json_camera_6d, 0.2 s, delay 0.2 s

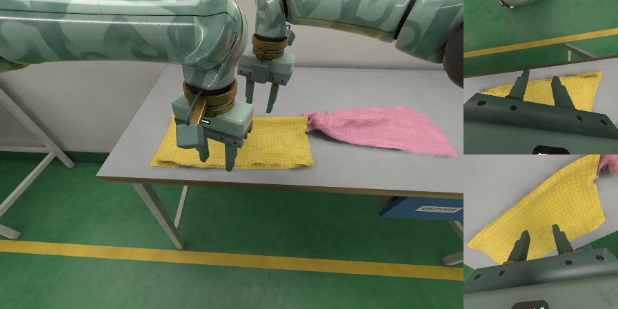R 70 -126 477, -3 67 74, 91 33 -26, 44. L -28 9 354, 0 67 74, -91 -31 28, 44. Base. Head 0 48. Camera 515, 0 -67 -74
{"right": {"position": [0.070, -0.126, 0.477], "rotation": [0.417, -0.662, 0.623, 0.908, 0.328, -0.260], "gripper": 0.044}, "left": {"position": [-0.028, 0.009, 0.354], "rotation": [-0.416, 0.677, -0.607, -0.909, -0.309, 0.279], "gripper": 0.044}, "base": [0.000, 0.000, 0.000], "head": [0.000, 0.839]}

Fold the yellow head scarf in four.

{"right": {"position": [0.071, -0.126, 0.477], "rotation": [0.418, -0.661, 0.623, 0.908, 0.329, -0.259], "gripper": 0.044}, "left": {"position": [-0.026, 0.009, 0.355], "rotation": [-0.416, 0.676, -0.608, -0.909, -0.310, 0.278], "gripper": 0.044}, "base": [0.031, -0.092, 0.169], "head": [0.000, 0.838]}
